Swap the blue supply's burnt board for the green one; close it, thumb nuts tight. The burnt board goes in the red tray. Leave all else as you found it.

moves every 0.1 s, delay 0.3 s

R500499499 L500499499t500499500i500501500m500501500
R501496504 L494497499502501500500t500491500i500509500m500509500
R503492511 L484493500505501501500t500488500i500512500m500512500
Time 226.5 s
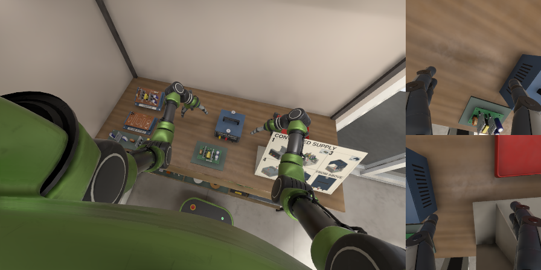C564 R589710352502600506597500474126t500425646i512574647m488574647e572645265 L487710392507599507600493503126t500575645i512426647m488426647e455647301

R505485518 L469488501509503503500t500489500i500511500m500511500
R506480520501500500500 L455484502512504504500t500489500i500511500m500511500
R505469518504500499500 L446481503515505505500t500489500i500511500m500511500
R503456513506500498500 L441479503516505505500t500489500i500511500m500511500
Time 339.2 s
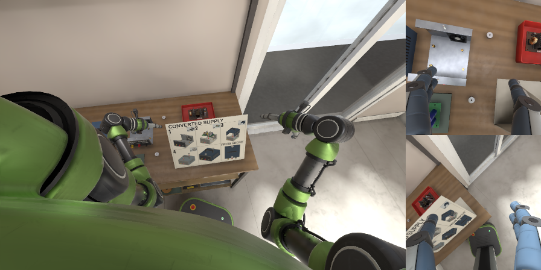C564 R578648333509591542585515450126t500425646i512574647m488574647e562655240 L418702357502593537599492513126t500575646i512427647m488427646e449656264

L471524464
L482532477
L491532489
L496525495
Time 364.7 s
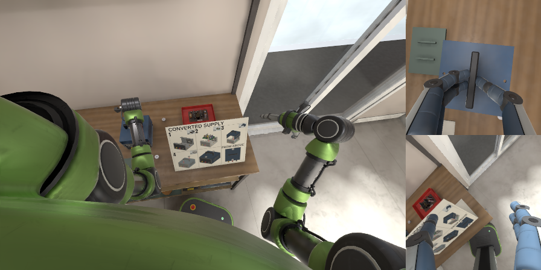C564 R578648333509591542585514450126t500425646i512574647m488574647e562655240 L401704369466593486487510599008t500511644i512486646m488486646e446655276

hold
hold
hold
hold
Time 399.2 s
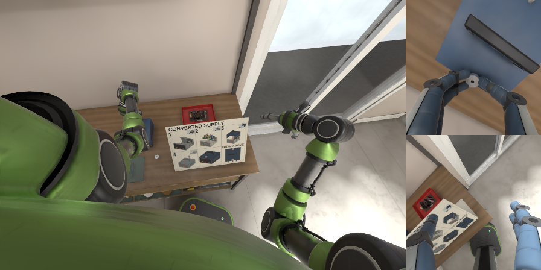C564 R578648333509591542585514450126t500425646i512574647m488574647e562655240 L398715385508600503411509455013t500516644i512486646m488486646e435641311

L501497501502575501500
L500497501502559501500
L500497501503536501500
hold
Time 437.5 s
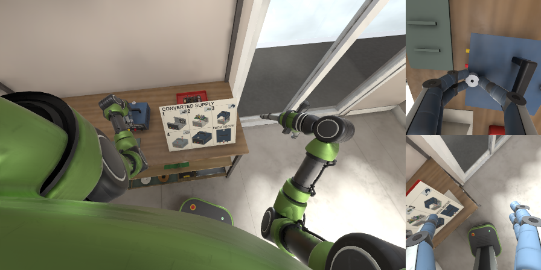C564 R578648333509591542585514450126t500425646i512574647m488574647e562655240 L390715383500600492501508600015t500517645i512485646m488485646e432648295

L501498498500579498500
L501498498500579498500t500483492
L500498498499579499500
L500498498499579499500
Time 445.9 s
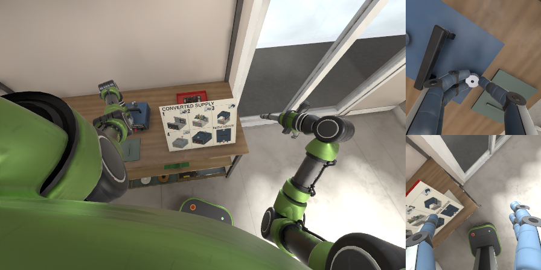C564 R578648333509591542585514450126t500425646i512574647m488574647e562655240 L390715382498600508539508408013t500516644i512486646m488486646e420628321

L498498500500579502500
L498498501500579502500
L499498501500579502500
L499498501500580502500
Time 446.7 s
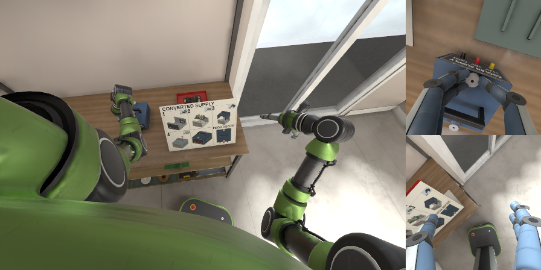C564 R578648333509591541585514450126t500425646i512574647m488574647e562655240 L390715383509600499401509492013t500516644i512486646m488486646e434644305

L501497501502559502500
L500497501503536502500
hold
hold
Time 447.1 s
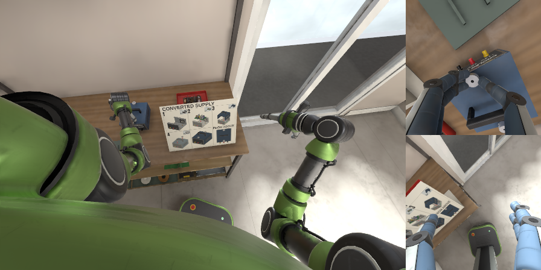C564 R578648333509591541585514450126t500425646i512574647m488574647e562655240 L390715383506600493427509568013t500516644i512485646m488486646e435648296

hold
hold
L500497500500495500500t500487495i500510496m500510496
L500497499500488500500t500496499i500503499m500503499
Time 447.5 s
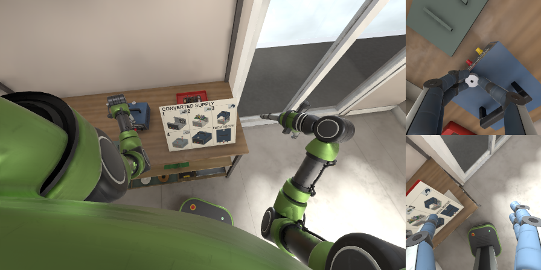C564 R578648333509591542585514450126t500425646i512574647m488574647e562655240 L389715383504600495437507578013t500515644i512485646m488485646e435649294

L500496499500469500500t500501500i500499500m500499500
L500496498500451500500t500502500i500498500m500498500
L500496498500435500500t500503500i500497500m500497500
L500497497500427500500t500503500i500497500
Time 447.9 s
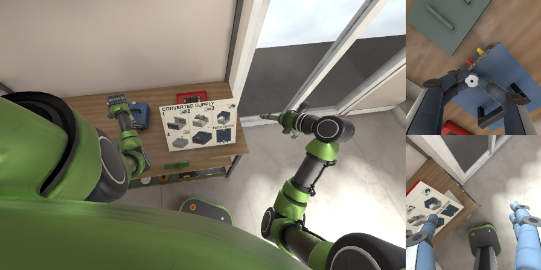C564 R578648333509591542585514450126t500425646i512574647m488574647e562655240 L390715383505600495432507573015t500516645i512484646m488484646e435649295

L500498497500423501500
L500498497500422501500
L500498497499422501500
L500498497499422501500
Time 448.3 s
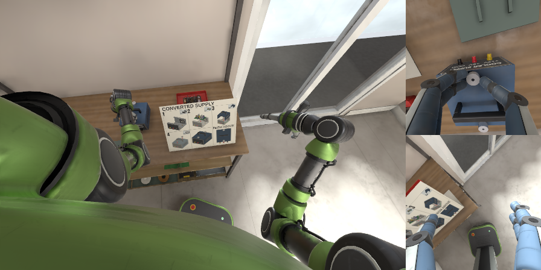C564 R578648333509591542585514450126t500425646i512574647m488574647e562655240 L390714383509600501400509499022t500520645i512481646m488481646e434645303

L501499497498421500500
L501499497498421500500
L502498497499422499500
L502497496499422499500t500499499
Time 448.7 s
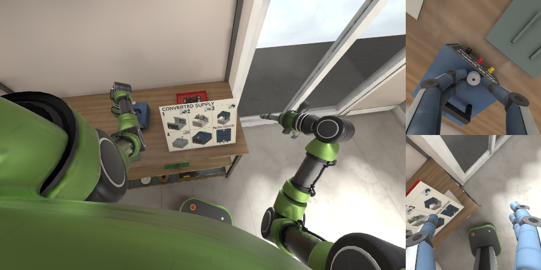C564 R578648333509591542585514450126t500425646i512574647m488574647e562655240 L390714383504600507438508422023t500521645i512480647m488481646e430637314

L502497497499422499500
L502497498499422499500
L502498498499422499500
L502498499500422499500
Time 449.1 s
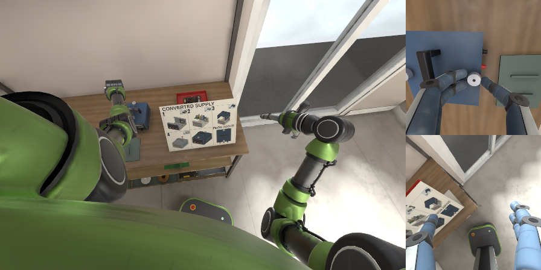C564 R578648333509591542585514450126t500425646i512574647m488574647e562655240 L390714382498600508521508403024t500521644i512480647m488481646e423629321

L502499499500421499500
L501499499501421499500t500499500
L502499499501421499500
L501499499501422499500
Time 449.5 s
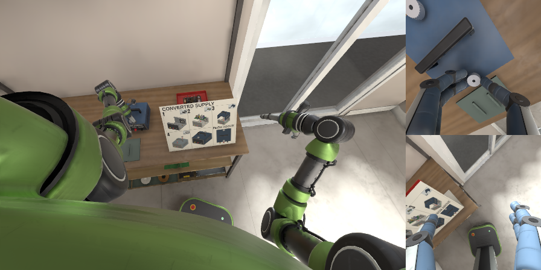C564 R578648333509591542585514450126t500425646i512574647m488574647e562655240 L390714383493600504583508445023t500521644i512480647m488481646e420630319

L501498500502422499500
L500498500502421499500i500499500m500499500
L500499499502421500500t500501501
L500499499501421500500m500498500
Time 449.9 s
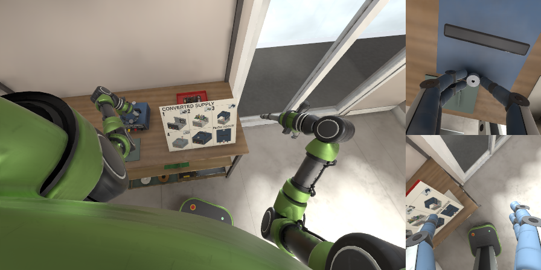C564 R578648333509591542585514450126t500425646i512574647m488574647e562655240 L390714383493600496591508540023t500520644i512480647m488481646e423640306

L500500500502424501500t500502501i500499500
L500501500502426501500
L499501501502442502500i500499500
L499500501502464502500t500501500
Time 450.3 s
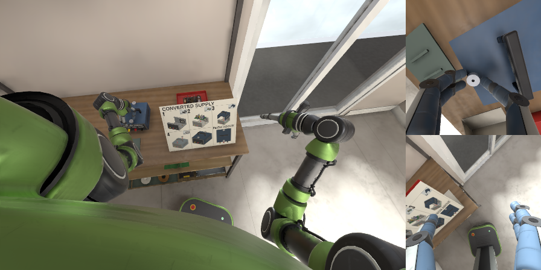C564 R578648333509591542585514450126t500425646i512574647m488574647e562655240 L390714383498600492536509593025t500521645i512479647m488479647e428646298

hold
hold
hold
hold
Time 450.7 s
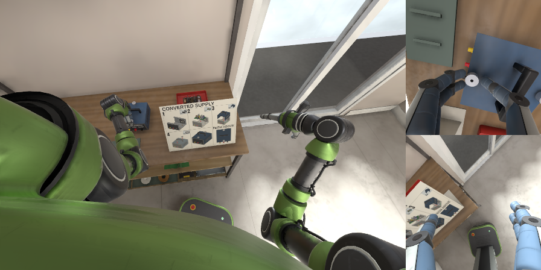C564 R578648333509591542585514450126t500425646i512574647m488574647e562655240 L390715383502600493475507597027t500522645i512478647m488479647e433649294

L500499499500501500500t500496500i500505500m500505500
L501499499500502500500
L500498499500502500500t500496500i500505500m500505500
L500498498500503500500t500496500i500505500m500504500
L500498499500504500500t500498499i500502499m500502499
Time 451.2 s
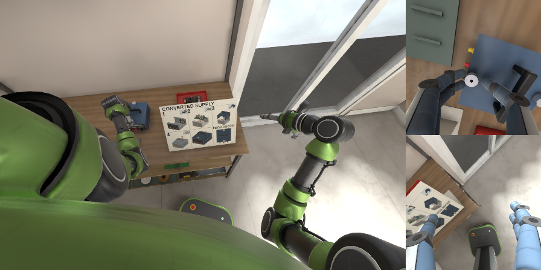C564 R578648333509591542585514450126t500425646i512574647m488574647e562655240 L390715383502600493475507597024t500521645i512480647m488480647e434649294

L501499499500509500500t500493497i500507497m500507497
L501499499500527500500t500486494i500512495m500512495
L501499499500547500500t500482492i500516494m500515494
L501498499500563500500i500515494
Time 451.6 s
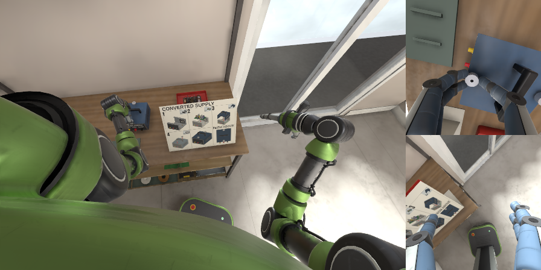C564 R578648333509591542585514450126t500425646i512574647m488574647e562655240 L390715383502600493478507597017t500517645i512483647m488483647e433649294

L502498499501572500500t500482492i500515494m500514494
L502498498501577499500
L502498498501579499500
L501498498500579499500m500514495
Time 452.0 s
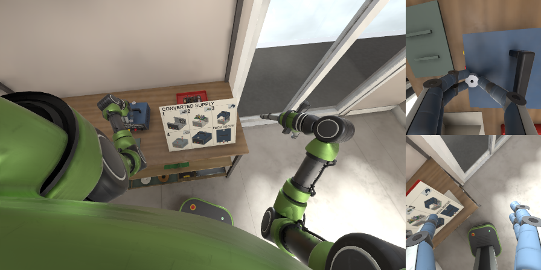C564 R578648333509591542585514450126t500425646i512574647m488574647e562655240 L390715383497600492529508595013t500516644i512485646m488485646e429646297

L501498498500579499500
L500498497499579499500
L500498497499579499500
L499498497499579499500i500512495
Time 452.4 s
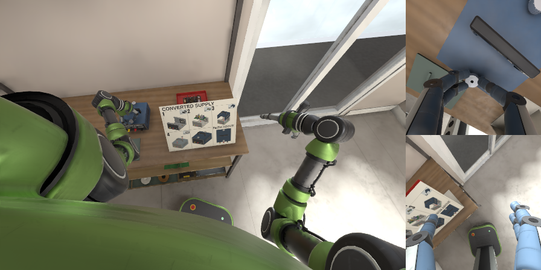C564 R578648333509591542585514450126t500425646i512574647m488574647e562655240 L390715383492600497592509538013t500516644i512486646m488485646e422640307

L499498498499579499500
L498497498498579500500
L498497498498579500500
L498497499498579501500
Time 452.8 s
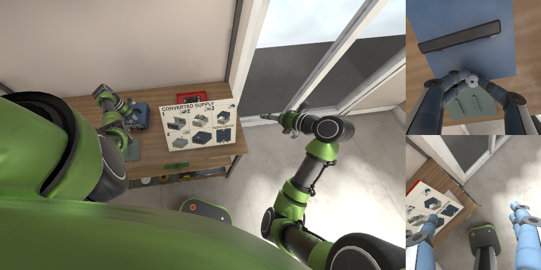C564 R578648333509591542585515450126t500425646i512574647m488574647e562655240 L390715383493600505587509452013t500516644i512486646m488486646e419631318

L498498499499579501500
L498498500499579501500
L499498500499579502500
L499498500500579502500
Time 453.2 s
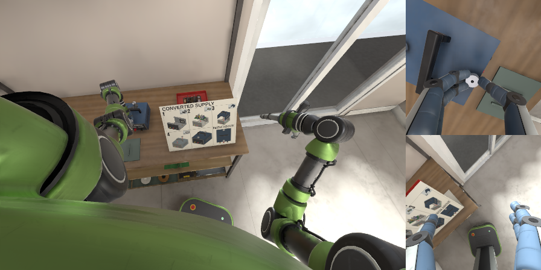C564 R578648333509591542585514450126t500425646i512574647m488574647e562655240 L390715382499600508529508405013t500516644i512486646m488486646e421628321

L499498501500580502500
L499497501500580502500
L500497501500580502500
L500498502501579502500
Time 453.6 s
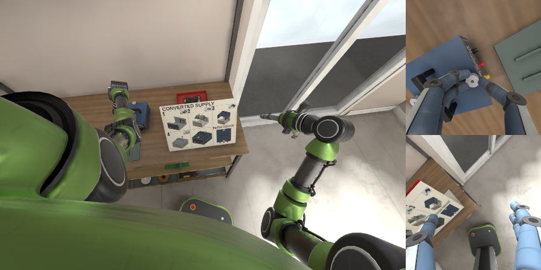C564 R578647333509591542585514450126t500425646i512574647m488574647e562655240 L390715382505600506444508418013t500516644i512486646m488486646e428636316

L501498502501579502500
L501497501502577502500
L502497501502575501500
L501497501503559501500
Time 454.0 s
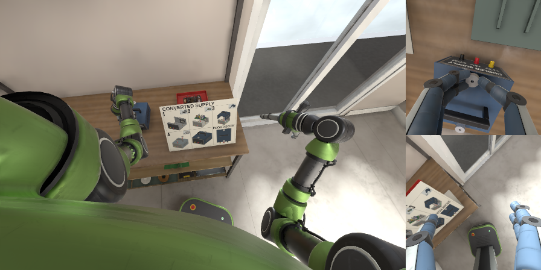C564 R578648333509591541585514450126t500425646i512574647m488574647e562655240 L390715383509600498400509503013t500516644i512486646m488486646e435645302

L500497501503536501500
hold
hold
hold
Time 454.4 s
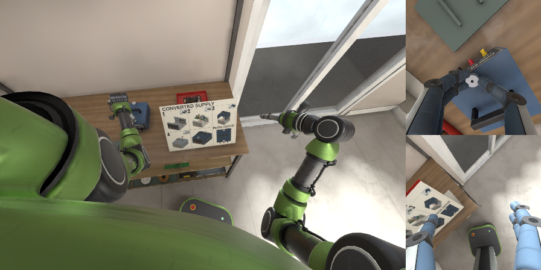C564 R578648333509591541585514450126t500425646i512574647m488574647e562655240 L390715383506600494431508572013t500516644i512486646m488485646e435649295

Lm500515494
L500498500500499501500t500488495i500510497m500511496
L500497500500495501500t500497499i500503499m500503499
L500497499500486500500t500501500i500499500m500499500
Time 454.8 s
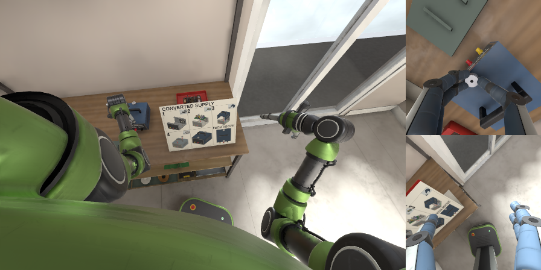C564 R578648333509591542585514450126t500425646i512574647m488574647e562655240 L390715383505600495438507578013t500515644i512485646m488485646e435649294

L500496499500467500500t500503500i500498500m500498500
L500496498500449500500t500503500i500497500m500497500
L500497498500435500500t500503500
L500498497500429501500i500498499
